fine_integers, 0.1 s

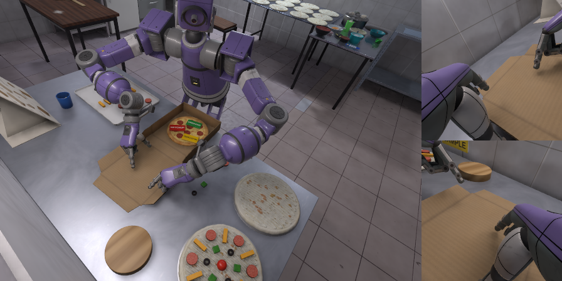R 503 -20 29, -3 36 -93, 100 2 -2, 72, tips 15 -13 123, 15 106 123, 6 43 74, -10 41 66. L 589 149 56, -3 -28 -96, -70 70 -18, 72, tips 16 13 123, 15 -105 124, 6 -43 74, -10 -40 66. Base. Camera 959 380 759, -67 -18 -72, -38 92 12
50250,-2013,2875,-19880,-20251,-3506,7231,1543,-1264,12264,1491,10590,12337,631,4344,7423,-979,4054,6578,58857,14888,5616,11137,-27685,3751,7189,1580,1260,12287,1549,-10545,12370,625,-4313,7447,-990,-4025,6613,0,0,0

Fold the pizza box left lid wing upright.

50472,-1023,405,-20309,-19629,-3561,7239,1544,-1219,12284,1564,10507,12323,632,4360,7415,-977,4054,6587,59545,15007,3615,12669,-26815,3968,7160,1557,1219,12334,1506,-10577,12397,627,-4315,7458,-977,-4020,6625,2,-4,-1
